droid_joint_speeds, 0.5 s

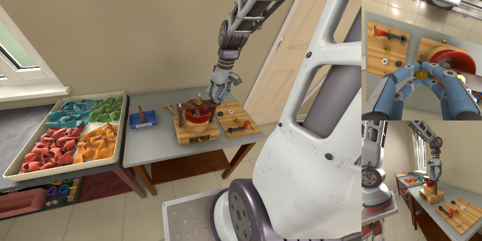R joints 12 13 118 0 49 -118, 730 -89 230, 0 0 -100, -28 96 0, 1, tips 18 -10 147, 18 6 146, -18 8 148, -18 -7 147. Torso joints 372. Camera 304 174 583, 67 -14 -73, -21 -98 0

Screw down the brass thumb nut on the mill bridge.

[0.00, 0.00, 0.00, 0.01, 0.00, 2.07, 1.00, 0.000, 0.026, -0.011, 0.000, -0.036, -0.019, 0.000, -0.037, -0.019, 0.000, 0.039, -0.019, 0.000]
